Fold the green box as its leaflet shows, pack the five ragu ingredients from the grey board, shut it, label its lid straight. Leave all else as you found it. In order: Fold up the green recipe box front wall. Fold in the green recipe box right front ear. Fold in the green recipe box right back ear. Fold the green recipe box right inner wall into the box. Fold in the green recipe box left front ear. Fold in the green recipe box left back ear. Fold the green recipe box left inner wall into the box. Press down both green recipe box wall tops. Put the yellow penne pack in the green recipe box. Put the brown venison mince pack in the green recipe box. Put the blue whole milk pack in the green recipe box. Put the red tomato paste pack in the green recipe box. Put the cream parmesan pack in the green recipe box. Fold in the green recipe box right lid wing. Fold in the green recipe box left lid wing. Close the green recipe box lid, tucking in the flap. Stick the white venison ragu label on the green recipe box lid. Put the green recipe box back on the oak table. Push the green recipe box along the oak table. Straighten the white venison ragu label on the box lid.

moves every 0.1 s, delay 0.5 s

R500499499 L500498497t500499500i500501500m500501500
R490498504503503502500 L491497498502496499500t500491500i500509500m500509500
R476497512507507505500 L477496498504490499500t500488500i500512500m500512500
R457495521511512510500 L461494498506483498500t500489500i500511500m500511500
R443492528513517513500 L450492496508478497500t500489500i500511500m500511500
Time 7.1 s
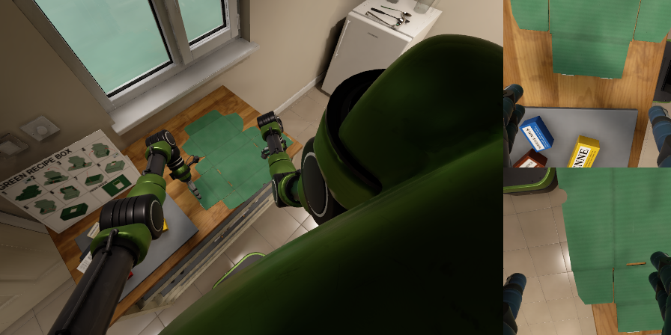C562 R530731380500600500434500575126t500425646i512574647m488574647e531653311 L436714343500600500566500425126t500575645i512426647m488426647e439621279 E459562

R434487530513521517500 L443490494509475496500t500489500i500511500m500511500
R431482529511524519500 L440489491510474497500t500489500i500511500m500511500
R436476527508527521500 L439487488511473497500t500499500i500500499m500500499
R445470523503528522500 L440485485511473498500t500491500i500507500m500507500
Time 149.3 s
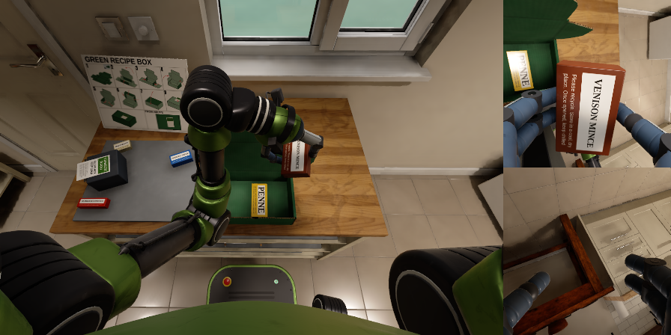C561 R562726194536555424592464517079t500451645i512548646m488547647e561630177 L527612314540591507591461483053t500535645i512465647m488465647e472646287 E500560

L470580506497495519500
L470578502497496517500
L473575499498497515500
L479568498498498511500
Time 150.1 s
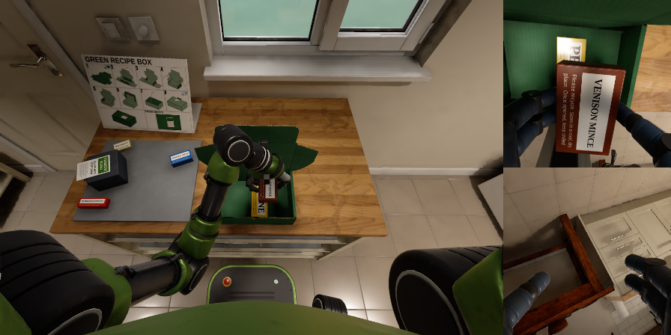C561 R562726194536555424592464517079t500451645i512548646m488547647e561630177 L513660320506600501600494498053t500535645i512465647m488465647e457657261 E500560

L499524499
L499517499
hold
hold
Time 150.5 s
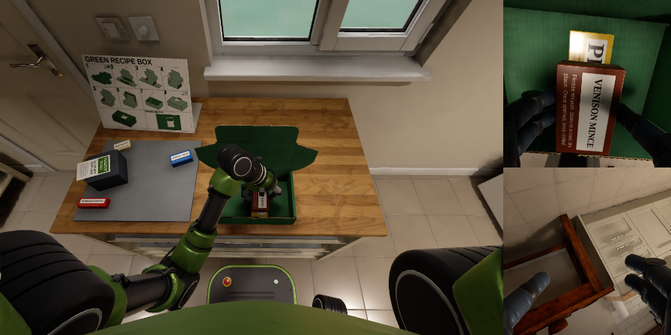C561 R562726194536555424592464517079t500451645i512548646m488547647e561630177 L510678320500600499600500499053t500535645i512465647m488465647e453659253 E500560

hold
hold
L499500499t500488497i500510498m500510498
Lt500496500i500503500m500503500
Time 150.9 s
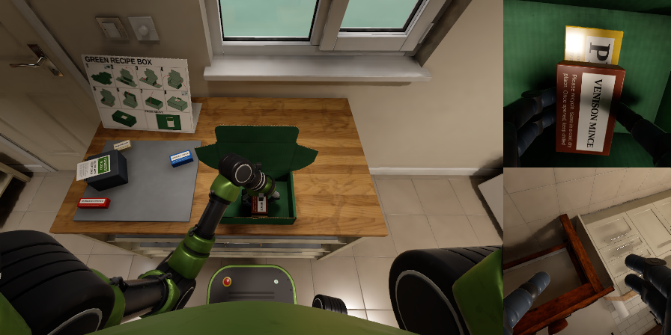C561 R562726194536555424592464517079t500451645i512548646m488547647e561630177 L509685320500600500600500499053t500535645i512465647m488465647e451659251 E500560

Lt500501500i500499500m500499500
Lt500502500i500498500m500498500
L500500500t500503500i500497500m500497500
Lt500504500i500496500m500496500
Lt500507500i500494500m500494500
hold
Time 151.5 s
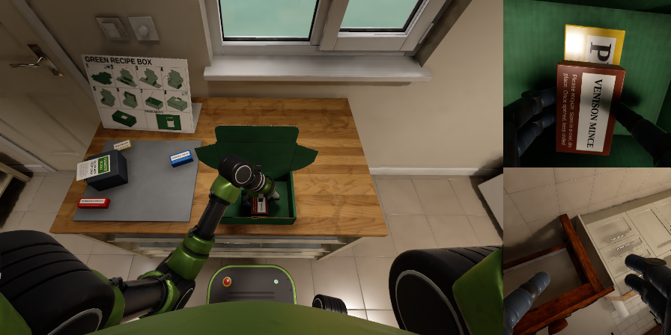C561 R562726194536555424592464517079t500451645i512548646m488547647e561630177 L509685320500600500600500499057t500537645i512463647m488463647e451659251 E500560

hold
hold
hold
hold
L500497500
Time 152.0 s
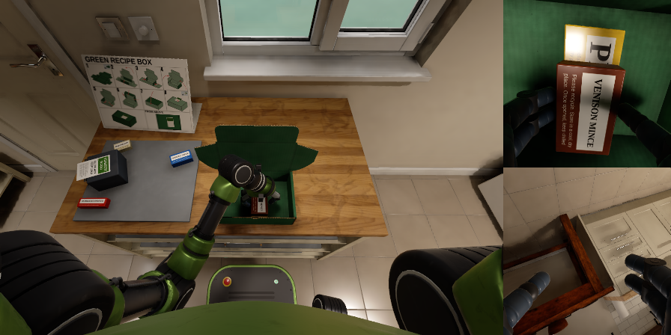C561 R562726194536555424592464517079t500451645i512548646m488547647e561630177 L509685320500600500600500499068t500543645i512458647m488458647e451659251 E500560

L500487500
L501473501
L502456501501501500500
L507443502503503499500
L524439503507509496500
L543441504512516494500
L559447502516522491500
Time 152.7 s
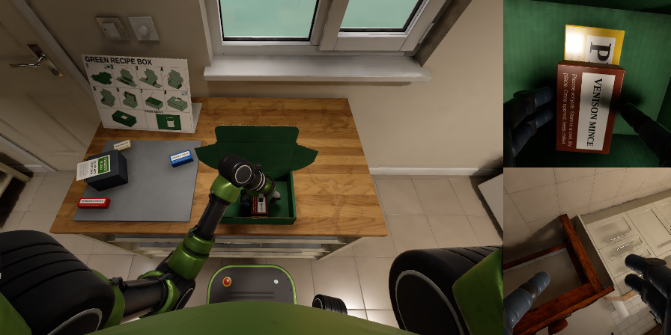C561 R562726194536555424592464517079t500451645i512548646m488547647e561630177 L509683320500600500600500499070t500544645i512457647m488457647e451659252 E500560

L566450499518524490500
L569452494519524489500
L568452491520524488500
L564453493521524488500
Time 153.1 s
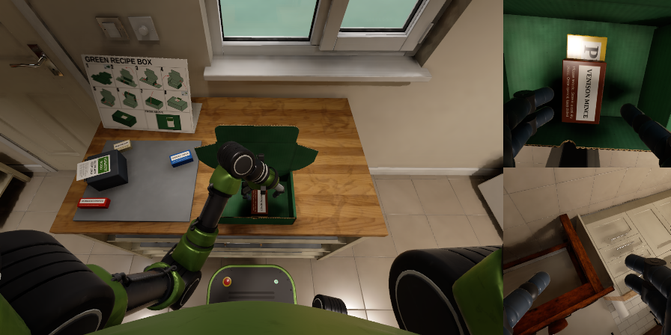C561 R562726194536555424592464517079t500451645i512548646m488547647e562630177 L514666321502600504600498494070t500544645i512457647m488457647e457658260 E500560

L556454499524524489500
L546457510527523491500
L535460520529522493500
L524464529531521495500
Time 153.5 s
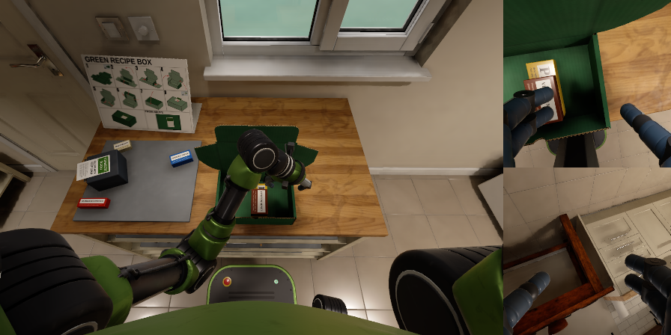C561 R562726194536555424592464517079t500451645i512548646m488547647e561630177 L535650321516596522594492468070t500544645i512457647m488457647e468654267 E500560

L516466534532519497500
L509468539534518498500
L504469541534517500500
L499471543534517502500
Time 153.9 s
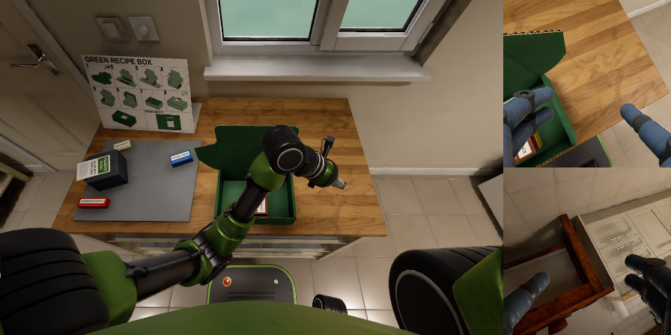C561 R562727194536555424592464517079t500451645i512548646m488547647e561630177 L554634323536583542580497440070t500544645i512457647m488457647e476651271 E500560

L495473543534516504500
L491475543534516505500
L488477542534516507500
L484478541534516508500
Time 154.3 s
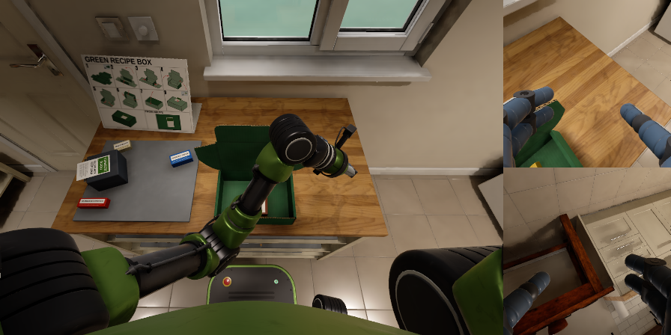C561 R562726194536555424592464517079t500451645i512548646m488547647e561630177 L559624334547566558567516428070t500544645i512457647m488457647e479648275 E500560

L481480539534516510500
L478484537533516511500
L475487535532516513500
L472491533531516515500
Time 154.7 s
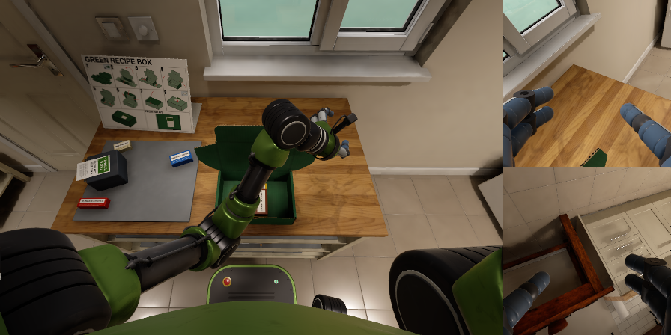C561 R562726194536555424592464517079t500451645i512548646m488547647e561630177 L558615348556544570553546428070t500544645i512457647m488457647e478647280 E500560

L470494531530516516500
L466498528529517518500
L463501526528518519500
L459505524526518520500
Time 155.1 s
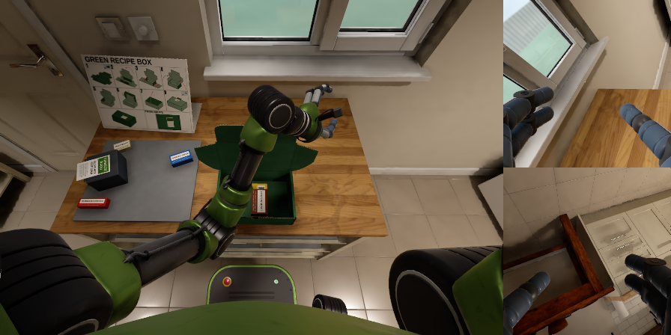C561 R562726194536555424592464517079t500451645i512548646m488547647e561630177 L552609361566524571534575443070t500544645i512457647m488457647e475646285 E500560

L457509522525519521500
L454513519523519523500
L450516516522520524500
L447519513521520525500
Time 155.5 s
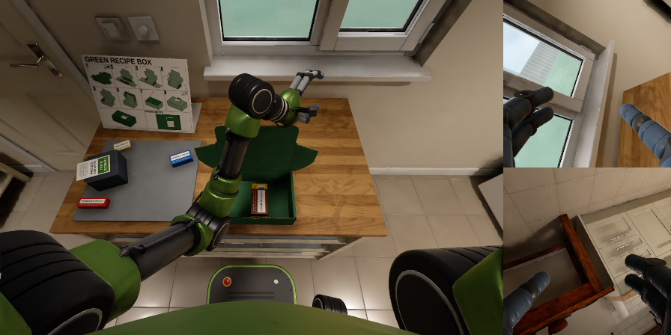C561 R562726194536555424592464517079t500451645i512548646m488547647e561630177 L543607371575514565510594468070t500544645i512457647m488457647e470645289 E500560

L444522510519521525500
L442525507518521525500
L439527504516522526500
L436529502514522526500
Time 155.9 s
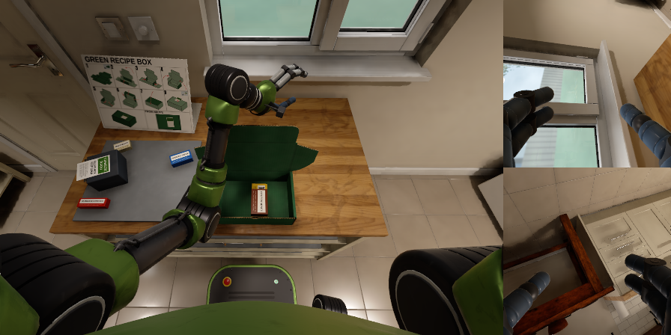C561 R562726194536555424592464517079t500451645i512548646m488547647e561630177 L529610378584517552483598495070t500544645i512457647m488457647e464644293 E500560

L433530499513523527500
L430532496511523527500
L427533494510524528500
L426533491508524528500
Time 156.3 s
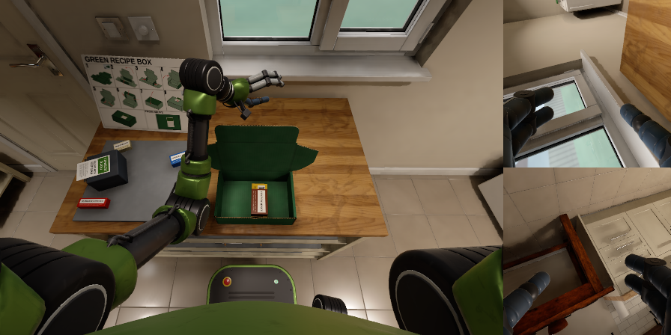C561 R562726193536555424592464517079t500451645i512548646m488547647e561630177 L512617381588531537459589522070t500544645i512457647m488457647e457644295 E500560

L425533489507524528500
L425533486505524527500
L425533485504523527500
L425534484502523527500
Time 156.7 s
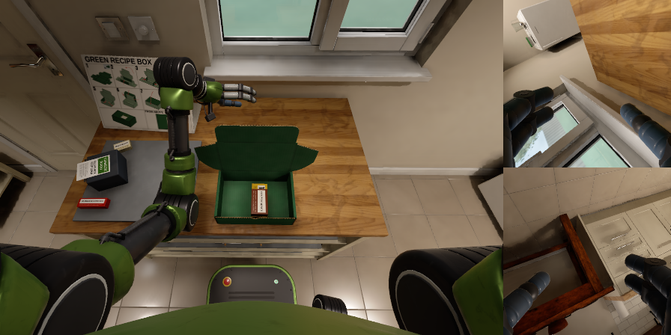C561 R562726193536555424592464517079t500451645i512548646m488547647e562630177 L487629380581555519444567549070t500544645i512457647m488457647e449644296 E500560

L427535483502523528500
L432538484502522529500
L440541486504521531500
L455547489506519532500
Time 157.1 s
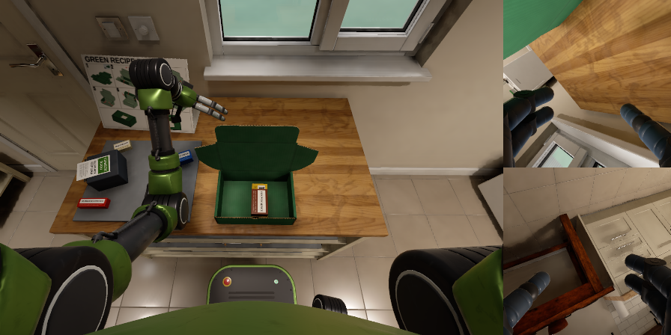C561 R562726193536555424592464517079t500451645i512548646m488547647e562630177 L463641376565576504443546568070t500544645i512457647m488457647e443644295 E500560

L470552493509516533500
L482553495509513528500
L489548496508510522500
L494533497505507514500
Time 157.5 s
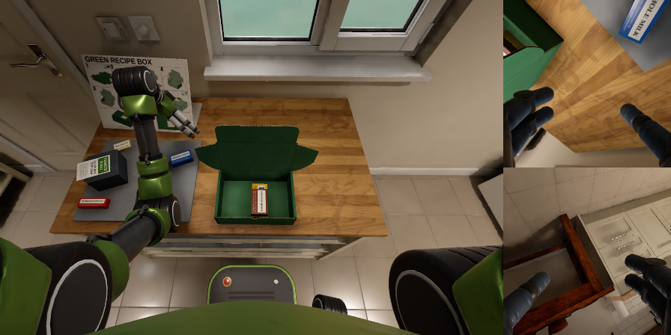C561 R562726193536555424592464517079t500451645i512548646m488547647e562630177 L443651372542591494449529581070t500544645i512457647m488457647e440647291 E500560

L498518498
L500507499
hold
hold
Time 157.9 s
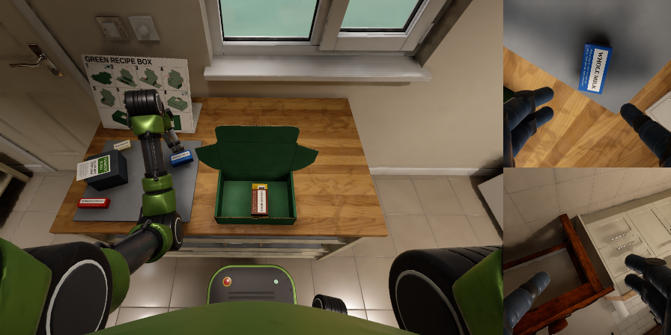C561 R562726194536555424592464517079t500451645i512548646m488547647e562630177 L431668369509600497458507590070t500544645i512457647m488457647e444653279 E500560

hold
L501512499t500499500i500501500m500501500
L501524499t500494500i500504500m500504500
L501533498t500496500i500503500m500503500
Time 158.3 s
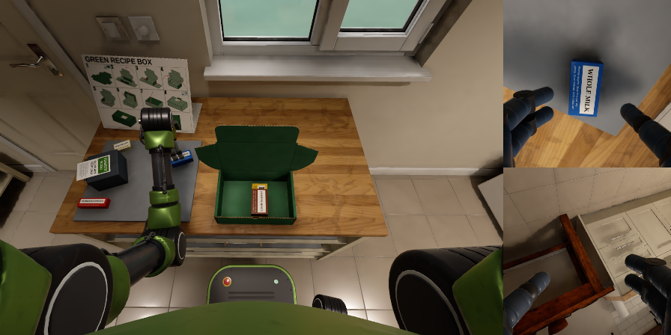C561 R562726194536555424592464517079t500451645i512548646m488547647e562630177 L430674369500600500462500592070t500544645i512457647m488457647e445654275 E500560

L500534499t500496500i500503500m500503500
L500530499t500490499i500508499m500508499
L500524499t500497500i500502500m500502500
L500515499t500502500
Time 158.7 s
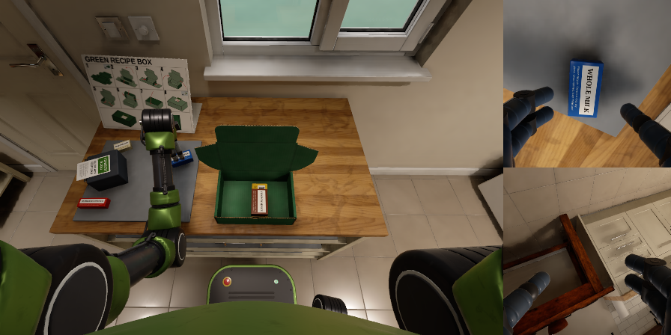C561 R562726194536555424592464517079t500451645i512548646m488547647e562630177 L430679369500600500462500592066t500541645i512459647m488459647e445655274 E500560

hold
hold
hold
hold
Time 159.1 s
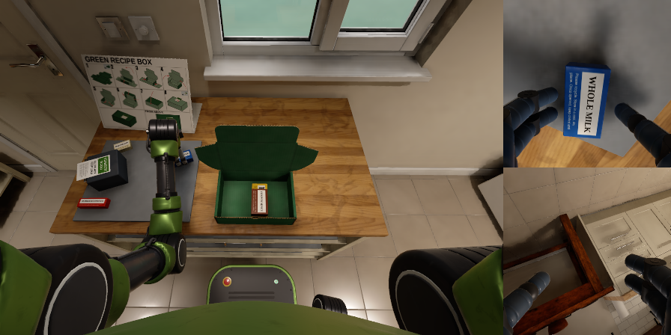C561 R562726194536555424592464517079t500451645i512548646m488547647e562630177 L430688369500600499462501592055t500535645i512464646m488463646e445656270 E500560

Lt500496500i500504500m500504500
Lt500495500i500505500m500505500
Lt500495500i500505500m500505500
Lt500495500i500505500m500505500
Lt500495500i500505500m500505500
Lt500495500i500505500m500505500
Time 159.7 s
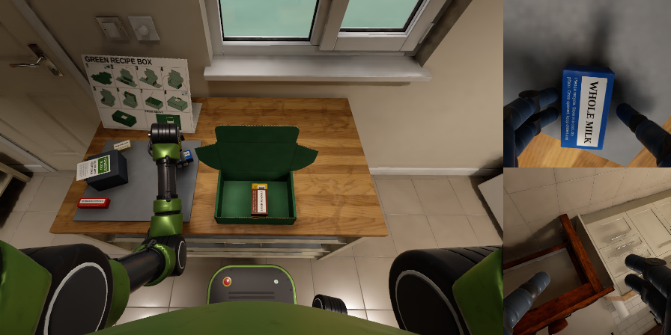C561 R562726194536555424592464517079t500451645i512548646m488547647e562630177 L430689369500600500462500592060t500539645i512463647m488463647e445656270 E500560

Lt500495500i500506500m500505500
Lt500495500i500506500m500506500
Lt500498499i500502499m500502499
L500500500t500492498i500507498m500507498
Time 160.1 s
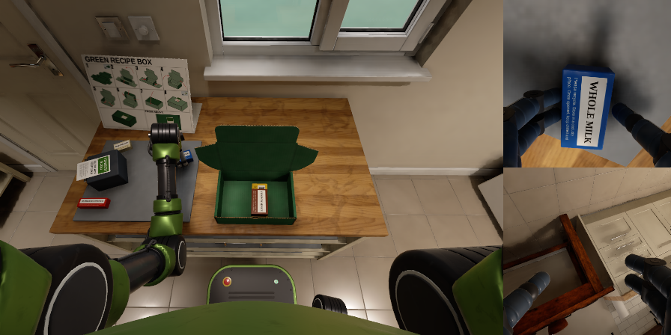C561 R562726194536555424592464517079t500451645i512548646m488547647e562630177 L430689369500600500462500592049t500534645i512468647m488468647e445656270 E500560

Lt500486496i500511497m500511497
Lt500485496i500512497m500512497
Lt500485496i500513497m500512497
hold
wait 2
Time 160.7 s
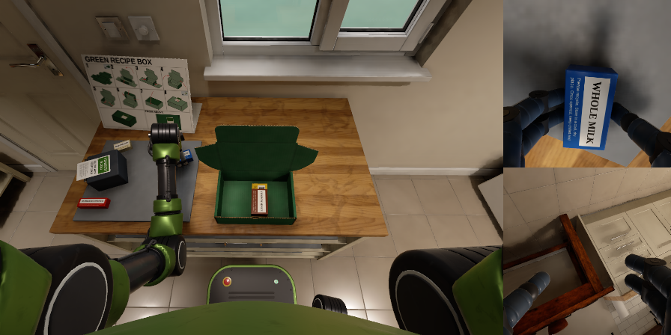C561 R562726194536555424592464517079t500451645i512548646m488547647e562630177 L430690369500600500462500592040t500529645i512472647m488472647e445656270 E500560

L500498499
L500489500
L500478499
L501464497
L503455489500499501500
L511460469499498502500
L520470448498498503500
R500500499 L531478433
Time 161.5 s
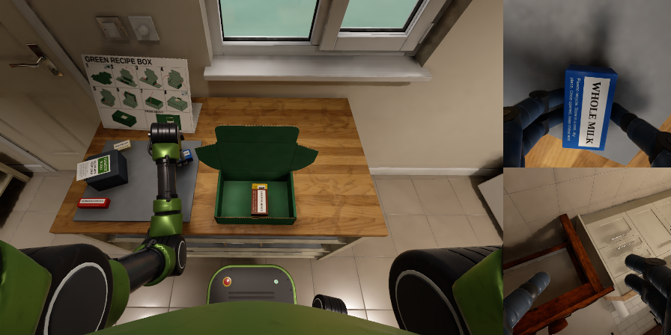C561 R562726194536555424592464517079t500451645i512548646m488547647e562630177 L430687369500600500462500592040t500529645i512472647m488472646e445656270 E500560

L538479428497500500500
L542478427496502498500
L544477428496503497500
L549477432496507497500
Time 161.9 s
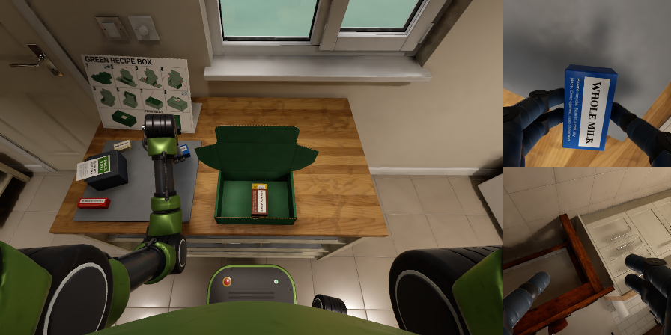C561 R562726193536555424592464517079t500451645i512548646m488547647e562630177 L433675361498600499460500592040t500529645i512472647m488472646e446656268 E500560

L555479440497511497500
L566485460498517498500
L575493480501522498500
L581504497502524499500
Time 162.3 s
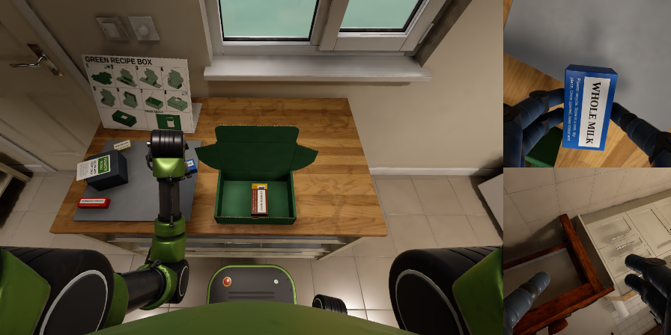C561 R562726194536555424592464517079t500451645i512548646m488547647e561630177 L446668339498600497461502592040t500529645i512472647m488472646e448659253 E500560

L580515506503524499500
L564533507503519499500
L544549505502513499500
L523556502
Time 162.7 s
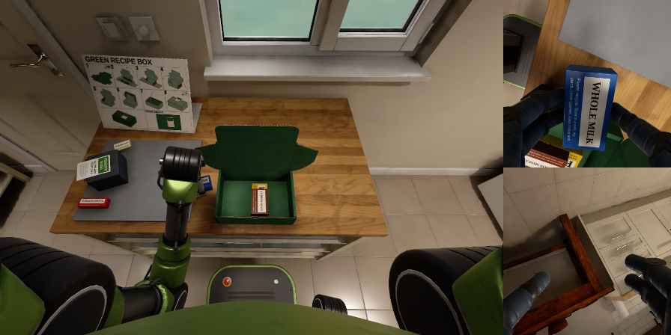C560 R562726194536555424592464517079t500451645i512548646m488547647e561630177 L465662324500600496476504597040t500529645i512472647m488472646e448659246 E500560

L510553500501504499500
L503545499
L501537499
L500529499
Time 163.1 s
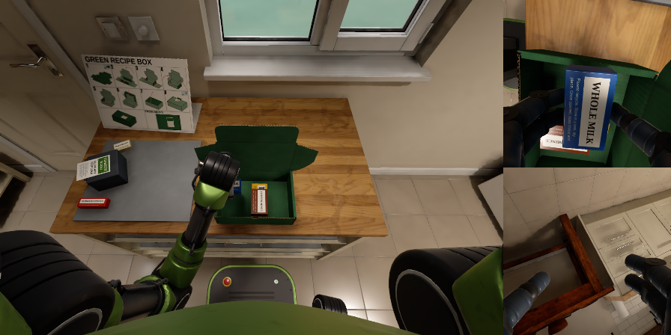C561 R562726193536555424592464517079t500451645i512548646m488547647e561630177 L486670326499600499498501600040t500529645i512472647m488472646e448659246 E500560

L500522499500500499500
L500514499
hold
hold
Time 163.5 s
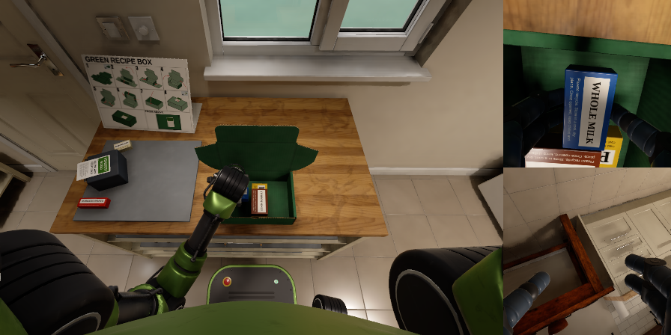C561 R562726194536555424592464517079t500451645i512548646m488547647e561630177 L489687326499600500501500600040t500529645i512472647m488472646e445659241 E500560

hold
hold
L499500500t500493499i500506499m500506499
Lt500501500i500501500m500501500
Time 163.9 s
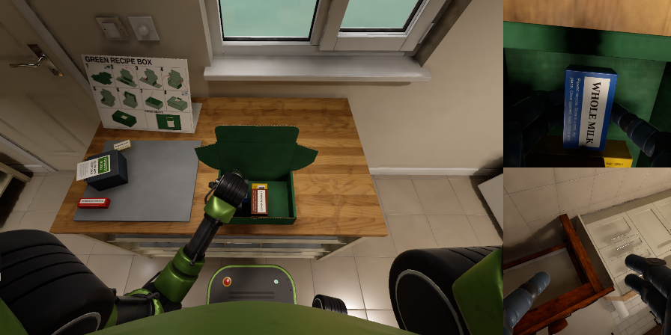C561 R562726194536555424592464517079t500451645i512548646m488547647e561630177 L489692326500600500501500600040t500529645i512472647m488472646e444659239 E500560

Lt500501500i500499500m500498500
L500500500t500502500i500497500m500497500
Lt500503500i500496500m500496500
Lt500506500i500493500m500494500
Lt500506500
